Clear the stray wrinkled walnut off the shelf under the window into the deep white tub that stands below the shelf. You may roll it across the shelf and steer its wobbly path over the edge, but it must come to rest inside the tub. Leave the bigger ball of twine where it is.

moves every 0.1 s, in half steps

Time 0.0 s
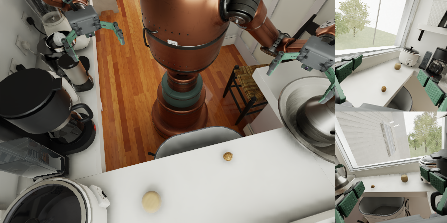C560 R447599361549507413413498451138e373573492 L586604328432507427426501568138e632662437

hold
L483498518500510500500
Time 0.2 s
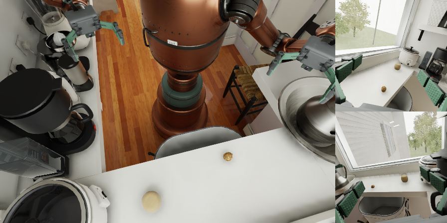C560 R447599361549507413413498451138e373573492 L586604328432507427426501568138e632662437

L460494543500526500500
L438492570500540500500
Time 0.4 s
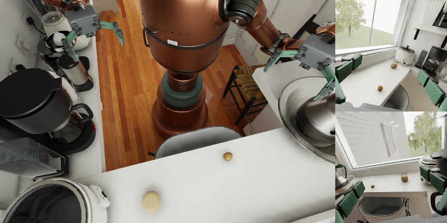C560 R447599361549507413413498451138e373573492 L583604332427507432432501573138e632662437

L429490585500548500500
L432490595500552500500
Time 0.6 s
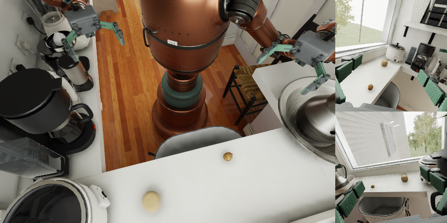C560 R447599361549507413413498451138e373573492 L578603337421507440439501580138e632662436

L439488601500552500500
L449488606500552500500
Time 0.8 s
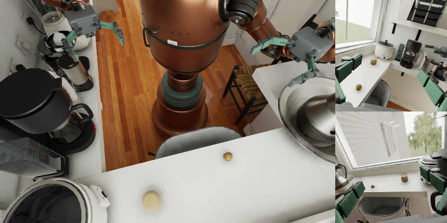C560 R447599361549507413413498451138e373573492 L572602347411507455455501589138e632663435

L454488609500552500500
L467490590500544500500
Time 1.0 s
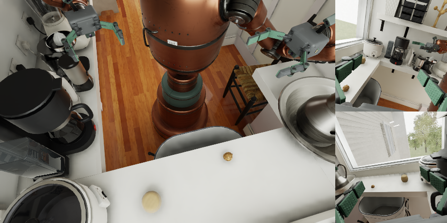C560 R447599361549507413413498451138e373573492 L568601356406507468468501595138e632663434

L480494556
hold
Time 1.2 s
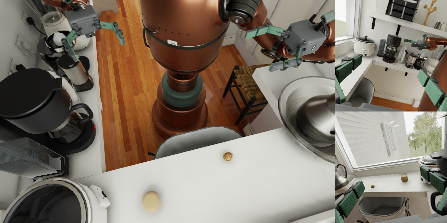C560 R447599361549507413413498451138e373573492 L567601360404507475475501597138e632663433

hold
hold
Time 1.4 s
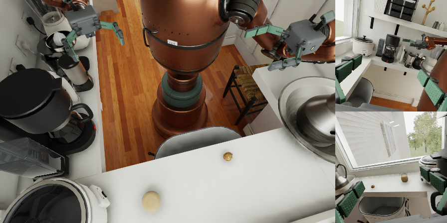C560 R447599361549507413413498451138e373573492 L567601361403507476476501597138e632663433

hold
R510496518506498503460
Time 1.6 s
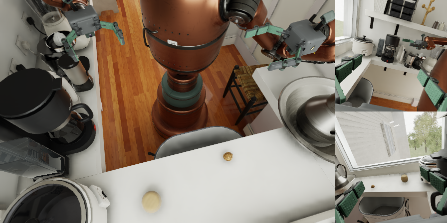C560 R447599361549507413413498451138e373573492 L567601361403507476476501597138e632663433

R521492535511498508460
R534488545516496512460
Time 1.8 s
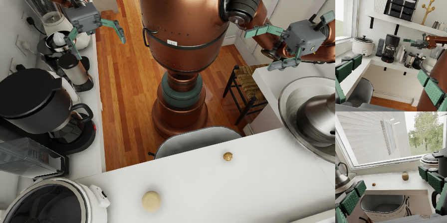C560 R449598364550511414414497450130e374569493 L567601360403507476476501597138e632663433

R551494541520496515460
R564500533524494516460 L502500500
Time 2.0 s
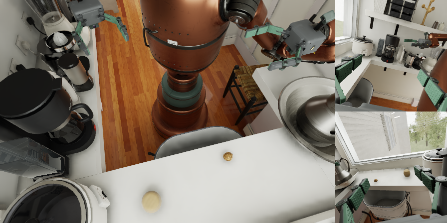C560 R453597368550517415414497448112e377560495 L567601361403507476476501597138e632663433

R578510521528494516460
R597520502530494518460
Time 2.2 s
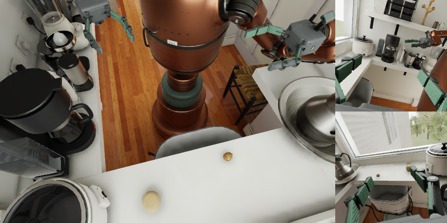C560 R457598369551524417415497447099e381550493 L567601361403507476476501597138e632663433

R614534478529494520460e556402375
R622544455527494520462e555428340
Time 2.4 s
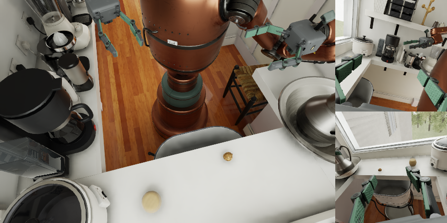C560 R469601367551536422417497445076e385542484 L567601361403507476476501597138e632663433

R622548438526494518500e561446325
R617550430522494515500e569462324
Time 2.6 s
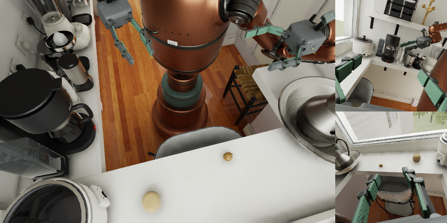C560 R476604363550542424417497444062e390536470 L567601360403507476476501597138e632663433

R615552427520494515500e583470330
R612554423518496513500e596476338
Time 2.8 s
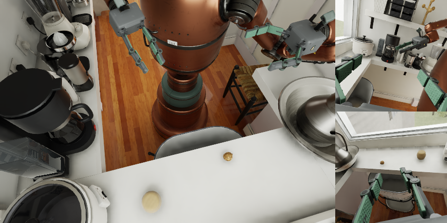C560 R488609356549551429419497442052e396533455 L567601361403507476476501597138e632663433

R608554418517496510500e608480350
R605556416515496510500e622480364
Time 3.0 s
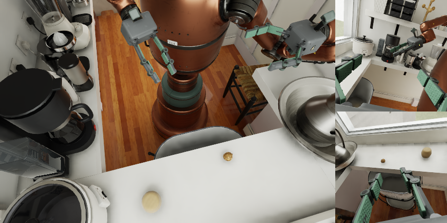C560 R497614349548556432419497441052e405531442 L567601360403507476476501597138e632663433

R601556413513496510500e638480378
R599556411513496510500e635496388
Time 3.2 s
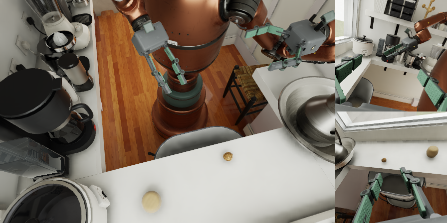C560 R505619342547560435420497440052e416529432 L567601361403507476476501597138e632663433

R599556411513496508500e608532390
R598556409513498508500e572572389
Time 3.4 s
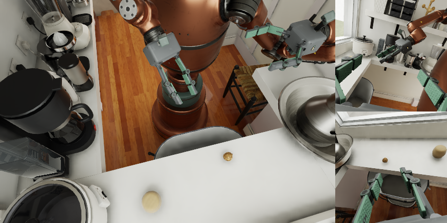C560 R512623336546563437421497439052e427530423 L567601361403507476476501597138e632663433

R596558407511498506500e550602390
R594558406511496506500e551614396
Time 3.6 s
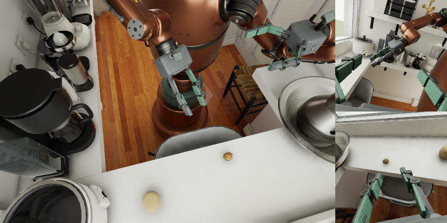C560 R519628329544567440421498439052e431537413 L567601360403507476476501597138e632663433

R596560408509496505500e560620403
R596560408509496505500e573620413
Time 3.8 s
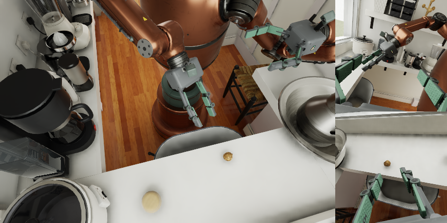C560 R529634320543571444422498437052e436547405 L567601360403507476476501597138e632663433

R596560408509498505500
R594562408509498505500
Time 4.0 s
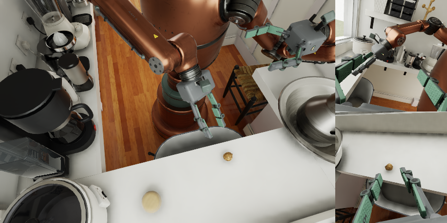C560 R537639312542574447423499437052e442557398 L567601360403507476476501597138e633663433

R594562408509498505500
R594564408507498505500
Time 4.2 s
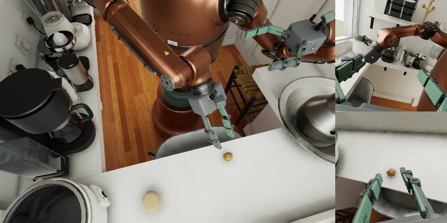C560 R545645305541576450423499436052e451568393 L567601360403507476476501597138e633663433

R589564414507498505500
R577556428505498505500
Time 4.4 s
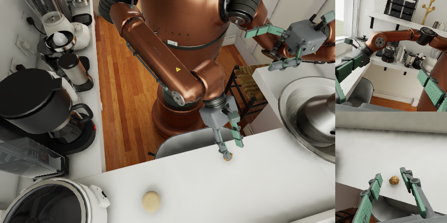C560 R553650298540578453424500435052e462579390 L567601360403507476476501597138e633663433

R558544446504500503500
R533524466
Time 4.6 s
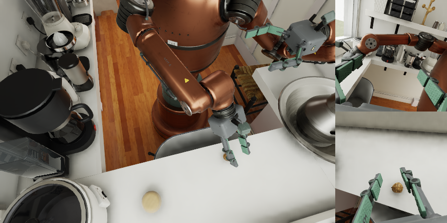C560 R557653295540580454424500435052e473587389 L567601360403507476476501597138e633663433

R513510482
hold
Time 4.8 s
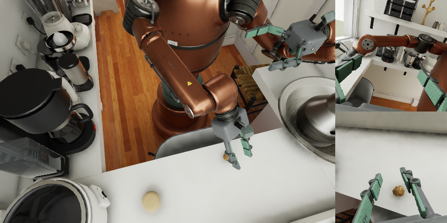C560 R559655293539580454424500435052e477590389 L567601360403507476476501597138e633663433

hold
hold
R498498498500500500500
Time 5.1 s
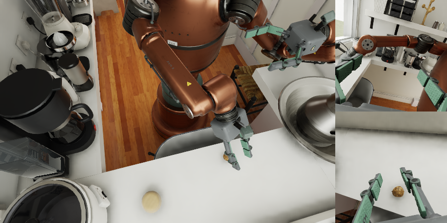C560 R559655292539579454424500435052e477591389 L567601360403507476476501597138e632663433

hold
R498504498500500500468
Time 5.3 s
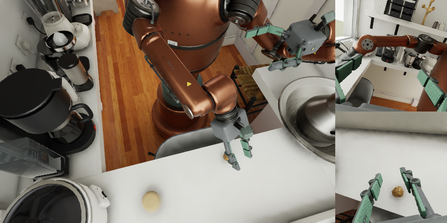C560 R559655292539579454424500435052e478591389 L567601360403507476476501597138e632663433

R500524498
R501544496
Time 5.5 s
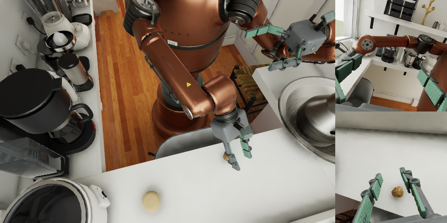C560 R559656292539579454424500435047e478592390 L567601361403507476476501597138e632663433

R496556497
R491552505502500500500
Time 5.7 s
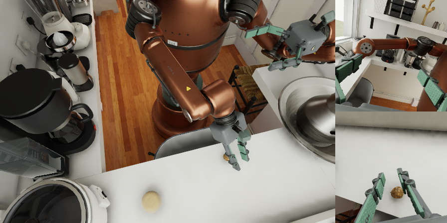C560 R559660292539579454424500435031e479595390 L567601360403507476476501597138e632663433

R479534517505500505500
R471516532509500509500
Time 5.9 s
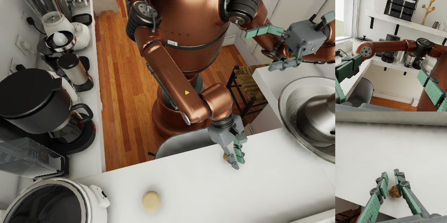C560 R558664292539580455424500435020e478597390 L567601360403507476476501597138e633663433

R460504543512500512500
R454500552514500514500
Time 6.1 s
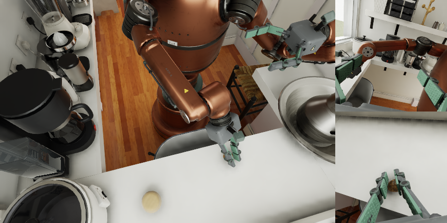C560 R556665294537582456424500435020e475594389 L567601360403507476476501597138e632663433

R449500557516500514500
R447498561516498512500
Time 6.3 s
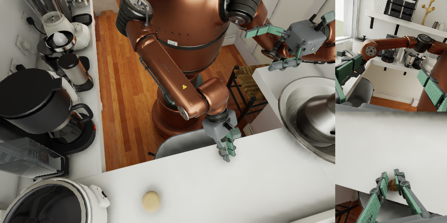C560 R552665299534585459424499435020e471590389 L567601360403507476476501597138e632663433

R447498561515498510500
R449498559513500510500
